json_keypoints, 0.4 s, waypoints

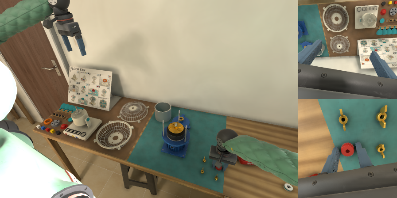R 641 -345 795, 0 0 -100, -21 98 0, 38. L 516 348 1334, 0 0 -100, 8 100 0, 110. Base. Camera 108 -363 1571, 64 49 -59, 56 -82 -8
{"right": {"points": [641.5, -345.0, 914.6, 647.2, -373.2, 794.6, 635.2, -316.7, 794.6]}, "left": {"points": [516.1, 348.6, 1454.4, 521.3, 413.2, 1334.3, 511.4, 283.6, 1334.5]}, "base": [0.0, 0.0, 0.000]}

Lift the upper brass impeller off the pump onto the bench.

{"right": {"points": [644.9, -293.5, 1044.0, 650.5, -319.9, 924.0, 639.2, -267.3, 924.0]}, "left": {"points": [515.9, 348.9, 1454.4, 521.1, 413.4, 1334.2, 511.2, 283.8, 1334.5]}, "base": [0.2, 0.0, 0.000]}
